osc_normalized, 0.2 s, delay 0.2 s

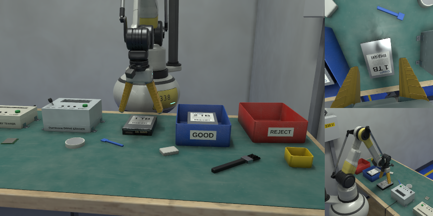R 354 -281 923, -6 7 -100, -70 -71 0, 111. Camera 1197 -859 1249, -75 60 -29, 63 78 0

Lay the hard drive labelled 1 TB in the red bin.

[-0.009, -0.006, -0.139, -0.001, -0.001, -0.013, -1.00]
